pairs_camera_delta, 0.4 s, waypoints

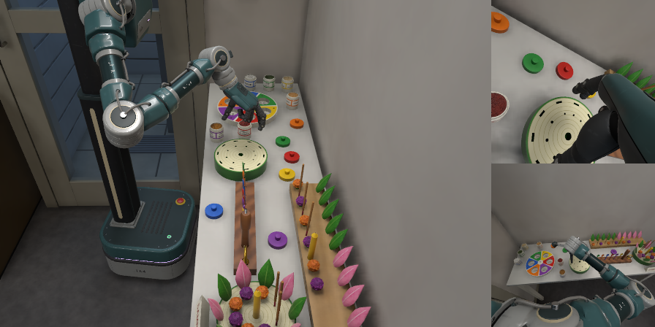R -9 -134 1262, -13 75 65, 97 23 -8, 96, tips 15 -12 123, 23 106 124, 6 106 125, -10 40 66, -21 39 60. Base. Camera 841, 2 -77 -64

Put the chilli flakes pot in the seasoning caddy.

position x=+14 y=-70 z=+82 rotation rx=-1.0 ry=+1.5 rz=-6.9 thumb thumb_x=+0 thumb_y=+0 thumb_z=+0 index index_x=-1 index_y=+0 index_z=+0 middle middle_x=-1 middle_y=+0 middle_z=+0 ring ring_x=+0 ring_y=+0 ring_z=+0 little little_x=+0 little_y=+0 little_z=+0 | base forward=+0 left=+0 turn_left=+0.0
